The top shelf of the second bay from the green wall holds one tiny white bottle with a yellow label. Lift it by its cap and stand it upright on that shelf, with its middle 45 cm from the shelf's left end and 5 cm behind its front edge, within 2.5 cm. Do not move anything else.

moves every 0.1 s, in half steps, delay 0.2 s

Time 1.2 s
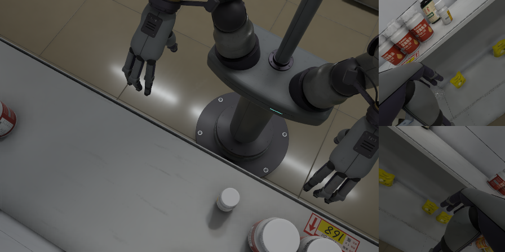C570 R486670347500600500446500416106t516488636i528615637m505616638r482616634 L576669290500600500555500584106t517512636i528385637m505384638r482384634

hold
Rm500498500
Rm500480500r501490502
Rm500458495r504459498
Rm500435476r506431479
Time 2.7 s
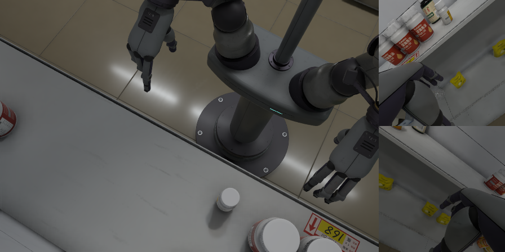C570 R486664346504600496444499417059t517496637i528606639m505536599r489531588 L576669290500600500555500584106t517512636i528385637m506384638r482384634

R521418449483518478500t500511500i499490500
R526430442481518479500t500509500i499492500m500499498r500499498
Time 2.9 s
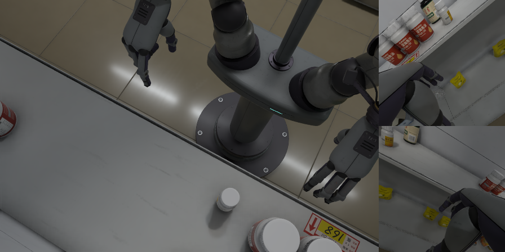C570 R487655341511599489439499421049t517502637i527599639m505536599r489531588 L576669290500600500555500584106t517512636i528385637m505384638r482384634

R531438435481516479500t500501500i500500499m500500501r500499500
R537446430481516479500t500501500i500499500m500500501
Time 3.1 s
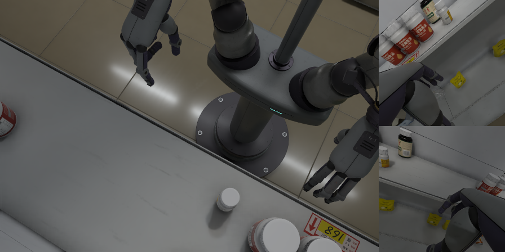C570 R490646335519597482433499426039t517509637i526592639m506536599r489531588 L576669290500600500555500584106t517512636i528385637m506384638r482384634

R541454423483518478500t500513499i499486498m500499498r500500498
R543462424482518476500t500501500i500498500m500501500r500501500
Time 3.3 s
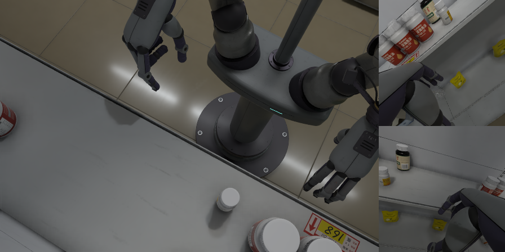C570 R494639327525593474429499430037t517511637i526592638m506536598r489530588 L576669290500600500555500584106t517512636i528385637m505384638r482384634

R544466420480516478500t500508499i499493499m500500498r500500499
R544472420481516479500t500494500i501507501m500501501r500500502
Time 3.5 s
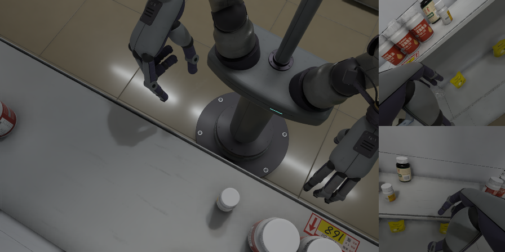C570 R498634319530589466424501435027t517516637i525584638m506536598r489530587 L576669290500600500555500584106t517512636i528385637m506384638r482384634

R546480416481518479500m500500501r500500501
R546486413480518478500
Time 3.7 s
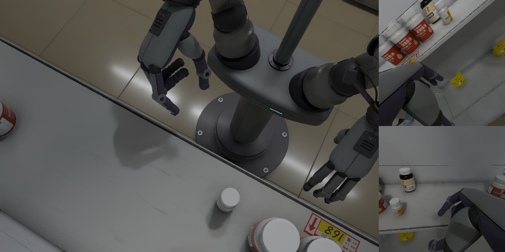C570 R503630310535584458420503440027t517517637i526585638m505536597r489530587 L576669290500600500555500584106t517512636i528385637m506384638r482384634

R546492413480518478500
R540498416481516479500
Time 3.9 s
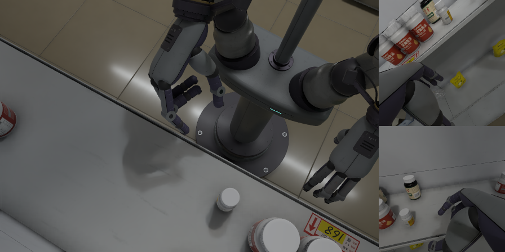C570 R509628300538577450417506445033t517513637i526589638m505536598r489530588 L576669290500600500555500584106t517512636i528385637m505384638r482384634

R536506420483514481500
R522514432485514484500
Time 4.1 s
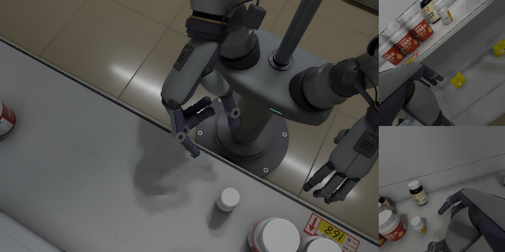C570 R513627290541570442414509450034t517512637i526590639m505536599r489530588 L576669290500600500555500584106t517512636i528385637m506384638r482384634

R513518448489510488500
R503514470493506493500
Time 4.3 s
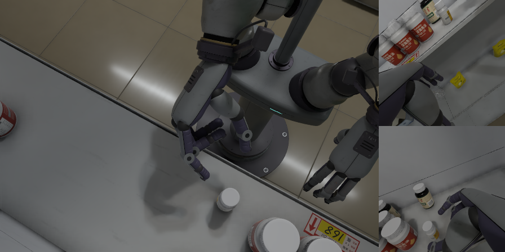C570 R517628281543564436412512454035t517512637i526590639m506536599r489530588 L576669290500600500555500584106t517512636i528385637m506384638r482384634

hold
R499500499
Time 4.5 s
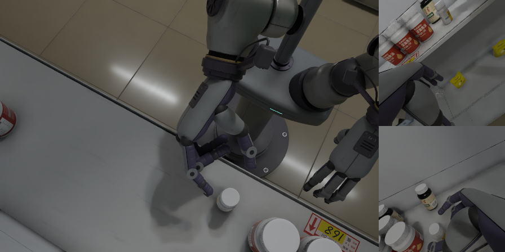C570 R518630276543560432411514456035t517512637i526590639m506536599r489530588 L576669290500600500555500584106t517512636i528385637m505384638r482384634

hold
R500500500
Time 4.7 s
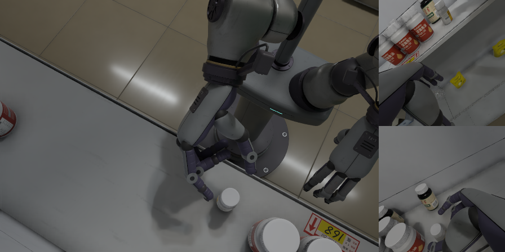C570 R518630275543559431411515457035t517512637i526590639m506536599r489530588 L576669290500600500555500584106t517512636i528385637m505384638r482384634

R500508494
R499522484t500502500
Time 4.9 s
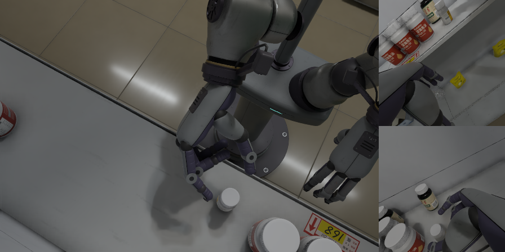C570 R518630275543559431411515457035t517512637i526590639m505536599r489530588 L576669290500600500555500584106t517512636i528385637m506384638r482384634

R501532480
R505532482t500506500i500496499m500500499r500500499
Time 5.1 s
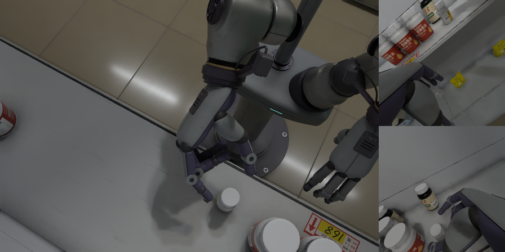C570 R518631274543559431411515457035t517512637i526590639m506536599r489530588 L576669290500600500555500584106t517512636i528385637m505384638r482384634

R505524488t500503500i500497500m500500499r500501500
R503516492t500504500i500495500m500501500r500500501
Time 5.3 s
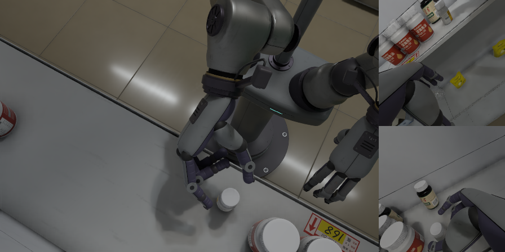C570 R518635272543559432411515457033t517514637i526590639m506536599r489530588 L576669290500600500555500584106t517512636i528385637m505384638r482384634

R502508496t500499500i500499500m500500501r500500501
Rt500504500i500496500m500499499r500499499
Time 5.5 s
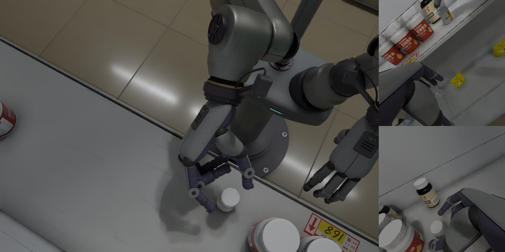C570 R519637271543559432411515457029t517516637i526587638m506536598r489531588 L576669290500600500555500584106t517512636i528385637m506384638r482384634

Rt500501500m500499500r500500499
Rt500507500i499492500
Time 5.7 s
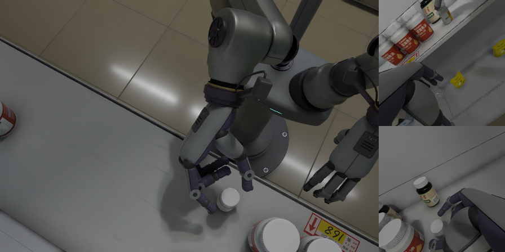C570 R519638270543559432411515457028t517517637i526585638m505537599r489531589 L576669290500600500555500584106t517512636i528385637m506384638r482384634

Rt500511500i499488500r500500501
Rt500511500i499488500
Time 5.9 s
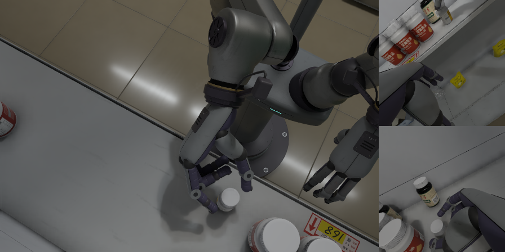C570 R519638270543559432411515457024t517519637i525583638m506536598r489530588 L576669290500600500555500584106t517512636i528385637m506384638r482384634

Rt500510500i500494500
Rt500503500i500496500
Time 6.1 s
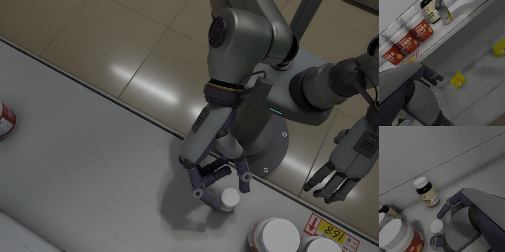C570 R519638270543559432411515457014t517525637i525575638m506536598r489531588 L576669290500600500555500584106t517512636i528385637m506384638r482384634

Rt500501500i500496499r500500499
R500502500t500504498i499491497m500499496r500499496
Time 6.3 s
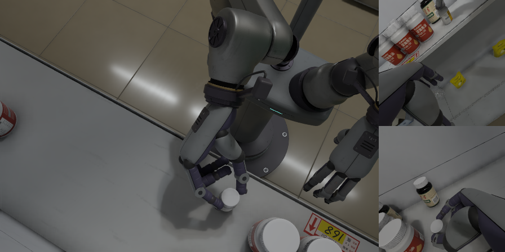C570 R519638270543559432411515457009t517529637i524573639m505536598r489530589 L576669290500600500555500584106t517512636i528385637m506384638r482384634

Rt501509497i499488496m500498495r500498495
Rt501510497m500498495r500499495
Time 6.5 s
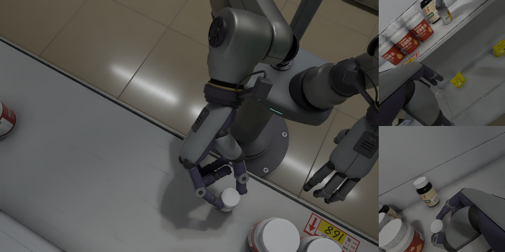C570 R519638270543559432411515457009t517528637i524572638m505536598r489530588 L576669290500600500555500584106t517512636i528385637m506384638r482384634

R500500500t501512497m500498495r500499495
R500494500t501511498m500498495r500499495
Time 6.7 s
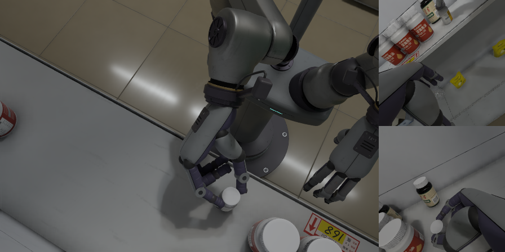C570 R519638270543559431411515457008t516528636i524570638m506535595r489529585 L576669290500600500555500584106t517512636i528385637m506384638r482384634

R500484500i499490497m500498495r500499495
R500468500t502511498m500498495r500499495
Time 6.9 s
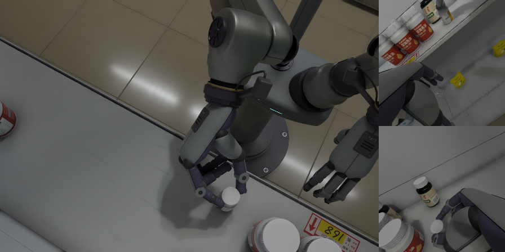C570 R519638270543559432411515457007t516528636i524570638m506533592r489529582 L576669290500600500555500584106t517512636i528385637m506384638r482384634

R500456500m500499495r500499495
R501464501m500499495r500499495
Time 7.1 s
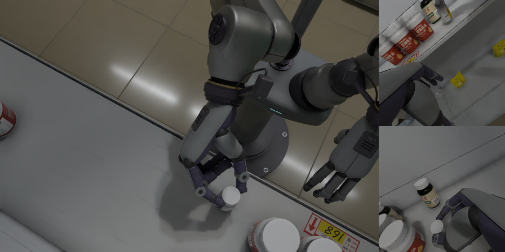C570 R519635270543559432411515457006t515528636i524570638m506532589r489528579 L576669290500600500555500584106t517512636i528385637m506384638r482384634

R503482500t503511498m500499495r500500495
hold
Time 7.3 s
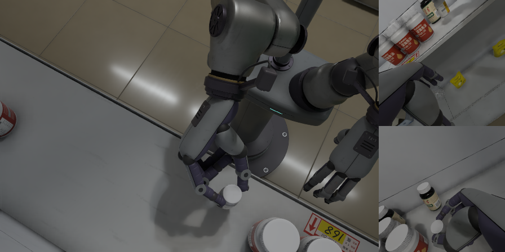C570 R518631270543559431411515457006t515529636i524570638m506531586r489528576 L576669290500600500555500584106t517512636i528385637m505384638r482384634

Rm500500497r500501497
hold
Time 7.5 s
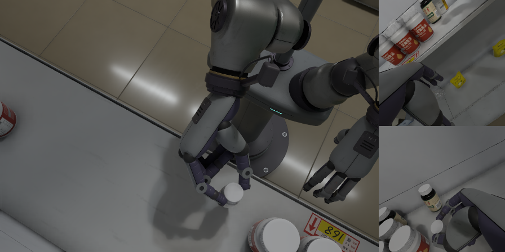C570 R519629270543559431411515457005t516529636i524570638m505531583r489527573 L576669290500600500555500584106t517512636i528385637m505384638r482384634

Rm500501498
R487500509
R466498522
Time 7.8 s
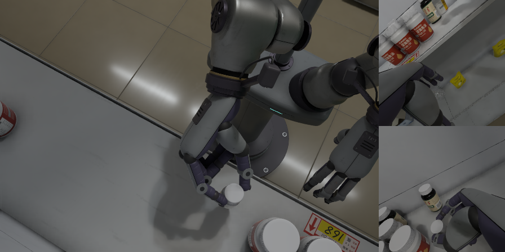C570 R519629270543559431411515457005t516529637i524570638m506531581r489528571 L576669290500600500555500584106t517512636i528385637m506384638r482384634

R445496538
R426496550
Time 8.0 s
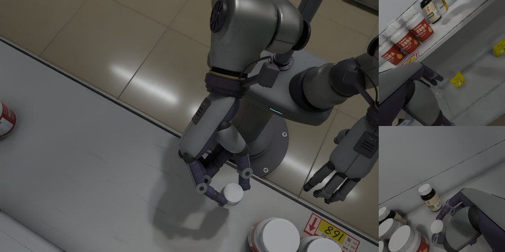C570 R518629271543559431411515457006t516529637i524570638m505531580r489528571 L576669289500600500555500584106t517512636i528385637m505384638r482384634

R416494559
R413496562
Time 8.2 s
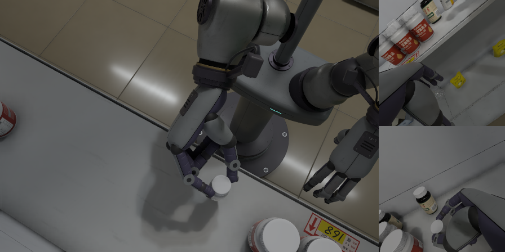C570 R512629275543559431411515457006t516529637i524570638m505531580r489528571 L576669289500600500555500584106t517512636i528385637m505384638r482384634

R422504554
R434514543
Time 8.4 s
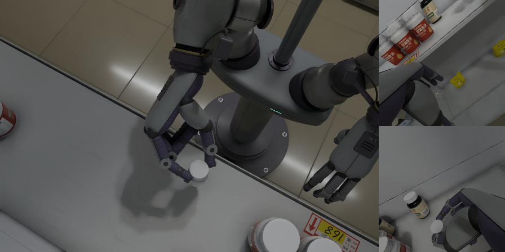C570 R503629281543559431411515457006t516529637i524570638m506531580r489528571 L576669290500600500555500584106t517512636i528385637m506384638r482384634

R459526529
R481534514
